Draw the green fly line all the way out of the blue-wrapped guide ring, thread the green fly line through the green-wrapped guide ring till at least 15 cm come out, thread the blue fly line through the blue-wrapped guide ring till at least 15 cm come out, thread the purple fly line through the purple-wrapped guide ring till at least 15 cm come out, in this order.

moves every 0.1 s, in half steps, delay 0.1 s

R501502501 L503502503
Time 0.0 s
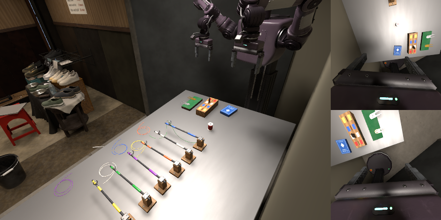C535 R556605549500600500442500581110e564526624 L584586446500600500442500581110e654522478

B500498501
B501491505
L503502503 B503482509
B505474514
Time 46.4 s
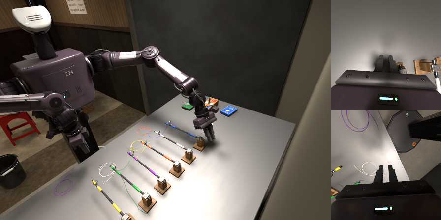C535 R392649393504599510454493589014e337549344 L545661412529586457421496439014e473576492

R397520439489458502500e392540484 L491450505
R412536447489462502500e410548490 L488428508
R437548463491472502500e445538496 L481420515
R471552483494484503500e490532492 L472424523
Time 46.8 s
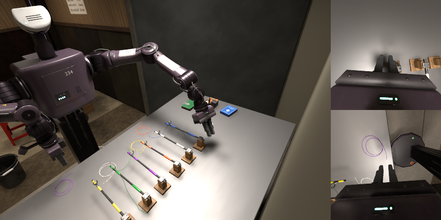C535 R370653380502600502429500571014e313556340 L544651413529586457421497439014e473571496

R493540495e516524494 L472440525
R500518500499498501500e510510496 L476462521
L484480515
R499502501 L490490507
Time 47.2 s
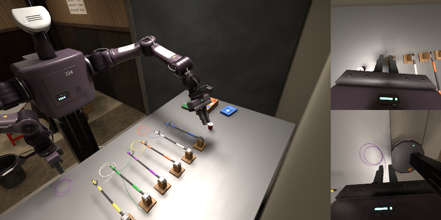C535 R367661377500600500424500565014e312562339 L538638418529586457421497439014e472565506

hold
hold
hold
R502520509500502500500e517514495
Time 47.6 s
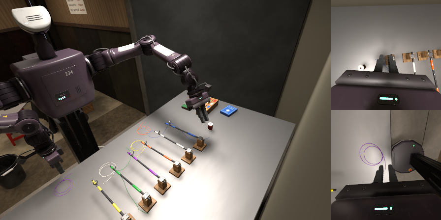C535 R367661377500600500424500565014e312562339 L537636418529586457421497439014e471564507

R506540513e529530490
R506544513500502500500e526530490
R504536507500502500497e516526494
R501530504
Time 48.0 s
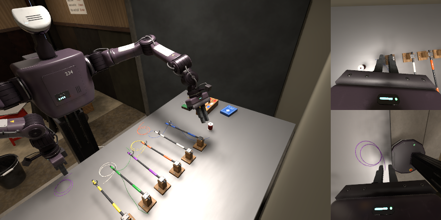C535 R368667379500600500425500566014e317567338 L537636418529586458421496439014e471564507

R497526503
R492516500500500500496
R488506495e479512500
R482504489499500499497e464518502
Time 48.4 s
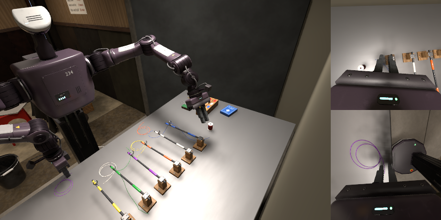C535 R368672380500600500425500566012e318571337 L537636418529586457421496439014e471564507

R477504486e460510504
R484504491500500500504e476506503
hold
hold
